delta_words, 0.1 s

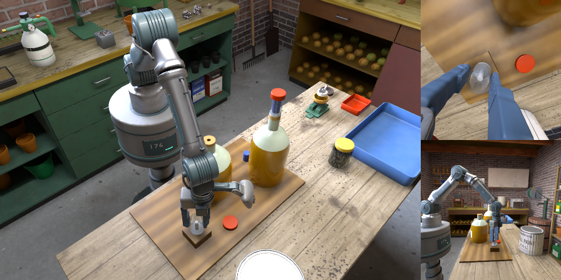R -36 839 510, 0 100 0, 100 0 -1, 41. Camera 1813, -1 69 72, 100 2 0

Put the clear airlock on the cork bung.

R up 19 tipaway 0 close 10
